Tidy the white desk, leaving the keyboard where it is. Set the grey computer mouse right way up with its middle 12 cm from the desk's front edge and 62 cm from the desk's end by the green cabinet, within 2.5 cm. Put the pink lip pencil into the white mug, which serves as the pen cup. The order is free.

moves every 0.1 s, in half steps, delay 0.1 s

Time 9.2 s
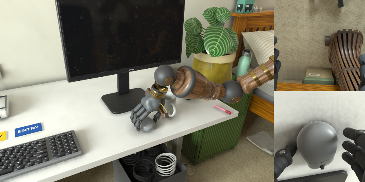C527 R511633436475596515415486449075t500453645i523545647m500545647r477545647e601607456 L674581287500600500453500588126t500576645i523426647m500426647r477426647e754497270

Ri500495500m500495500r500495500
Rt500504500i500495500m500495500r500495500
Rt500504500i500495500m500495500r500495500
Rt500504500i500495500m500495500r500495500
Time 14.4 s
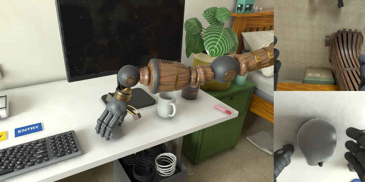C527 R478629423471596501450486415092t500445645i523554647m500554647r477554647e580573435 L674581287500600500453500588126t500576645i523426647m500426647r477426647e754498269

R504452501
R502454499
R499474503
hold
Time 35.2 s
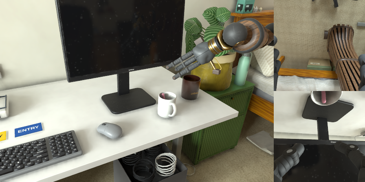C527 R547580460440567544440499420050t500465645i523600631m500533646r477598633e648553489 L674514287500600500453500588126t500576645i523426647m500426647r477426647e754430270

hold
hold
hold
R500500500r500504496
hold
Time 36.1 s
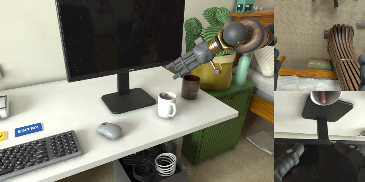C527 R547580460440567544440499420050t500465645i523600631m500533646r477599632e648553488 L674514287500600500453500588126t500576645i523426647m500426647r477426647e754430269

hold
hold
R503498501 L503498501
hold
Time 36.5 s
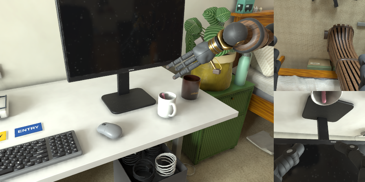C527 R548580460440567544440499420050t500465645i523600631m500533646r477598633e648553489 L674513287500600500453500588126t500576645i523426647m500426647r477426647e754430269

Rr500504496
hold
hold
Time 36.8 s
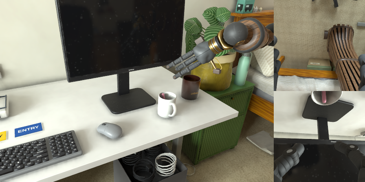C527 R547580460440567544440499420050t500465645i523600631m500533646r477598633e648553488 L674514287500600500453500588126t500576645i523426647m500426647r477426647e754430269

hold
Rr500504496
R500500500
R500500500
hold
Rr500504496
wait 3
Rr500504496
hold
hold
R503498501
Rr500504496 L503500501
R499500503 L498500501
hold
hold
Rr500504497
done
